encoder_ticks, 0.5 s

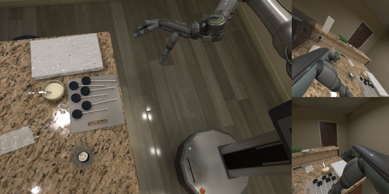R joints 1 86 138 19 -64 118, 577 -482 1234, 69 25 -68, 62 -68 39, 114, tips 18 -13 147, 25 124 148, 5 124 149, -15 125 145, -33 123 122. L joints 26 24 115 51 -64 65, 684 159 1166, 20 -91 -36, -98 -21 -2, 114, tips 18 13 147, 25 -124 148, 5 -124 149, -15 -125 145, -33 -123 122. Torso joints 820. Camera 760 -50 1855, -19 -35 -92, -97 21 11
2058,3024,3622,2268,1320,3385,114,18,-13,147,25,124,148,5,124,149,-15,125,145,-33,123,122,2347,2322,3359,2632,1320,2786,114,18,13,147,25,-124,148,5,-124,149,-15,-125,145,-33,-123,122,820

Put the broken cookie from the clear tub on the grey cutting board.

2058,3023,3622,2267,1319,3385,83,18,-13,147,18,124,148,8,52,90,-12,47,83,-26,45,74,2347,2323,3359,2633,1320,2786,114,18,13,147,25,-124,148,5,-124,149,-15,-125,145,-33,-123,122,820
